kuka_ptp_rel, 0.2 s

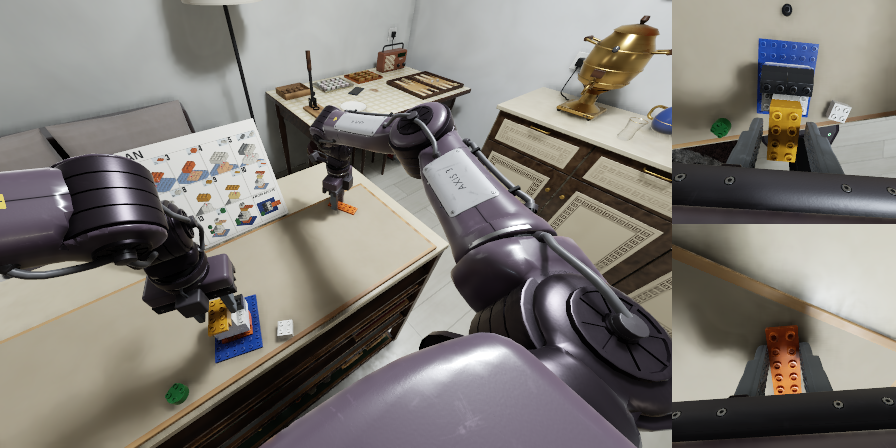R joints 96 30 -128 42 -68 29 -102, 626 -393 26, 0 1 -100, 47 -88 -1, 31. L joints 126 16 -115 114 -64 26 -9, 397 25 153, 0 0 -100, -26 -97 0, 43. Torso joints 710. Base. Camera 123 -47 580, 56 -38 -73, -56 -83 0

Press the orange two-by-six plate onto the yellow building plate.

R: PTP_REL {A1 0.32, A2 0.28, A3 0.13, A4 0.54, A5 -0.18, A6 -0.23, A7 0.08}
R: GRIP(0.2)
L: PTP_REL {A1 0.21, A2 -0.03, A3 0.21, A4 -0.07, A5 -0.17, A6 0.31, A7 0.01}
